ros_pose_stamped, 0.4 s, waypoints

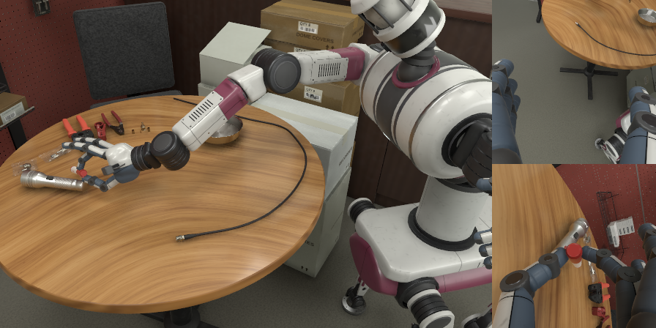R 1012 -128 835, 89 -31 -34, 20 -41 89, 11, tips 0 -15 144, 23 77 145, 0 14 146, -23 78 145. L 370 406 1040, 69 -51 -52, -58 -81 2, 126, tips 0 76 145, 23 -74 147, 0 -74 147, -23 -74 147. Camera 829 780 1464, -19 -79 -58, -97 23 1
right_pose: {position: {x: 1.0123, y: -0.1284, z: 0.8355}, orientation: {x: 0.735, y: 0.360, z: 0.405, w: 0.408}}
right_gripper: {position: 0.0114}
right_thumb: {thumb_x: 0.0000, thumb_y: -0.0146, thumb_z: 0.1436}
right_index: {index_x: 0.0230, index_y: 0.0774, index_z: 0.1450}
right_middle: {middle_x: 0.0000, middle_y: 0.0145, middle_z: 0.1462}
right_ring: {ring_x: -0.0230, ring_y: 0.0775, ring_z: 0.1449}
left_pose: {position: {x: 0.3699, y: 0.4063, z: 1.0404}, orientation: {x: 0.832, y: -0.261, z: 0.464, w: 0.158}}
left_gripper: {position: 0.1261}
left_thumb: {thumb_x: 0.0000, thumb_y: 0.0757, thumb_z: 0.1449}
left_index: {index_x: 0.0230, index_y: -0.0741, index_z: 0.1465}
left_middle: {middle_x: 0.0000, middle_y: -0.0741, middle_z: 0.1465}
left_ring: {ring_x: -0.0230, ring_y: -0.0741, ring_z: 0.1465}

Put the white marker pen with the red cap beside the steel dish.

right_pose: {position: {x: 1.0087, y: -0.1315, z: 0.8416}, orientation: {x: 0.737, y: 0.359, z: 0.404, w: 0.405}}
right_gripper: {position: 0.0000}
right_thumb: {thumb_x: 0.0000, thumb_y: 0.0043, thumb_z: 0.1343}
right_index: {index_x: 0.0230, index_y: 0.0775, index_z: 0.1450}
right_middle: {middle_x: 0.0000, middle_y: -0.0134, middle_z: 0.1324}
right_ring: {ring_x: -0.0230, ring_y: 0.0782, ring_z: 0.1450}
left_pose: {position: {x: 0.3701, y: 0.4063, z: 1.0400}, orientation: {x: 0.832, y: -0.261, z: 0.463, w: 0.158}}
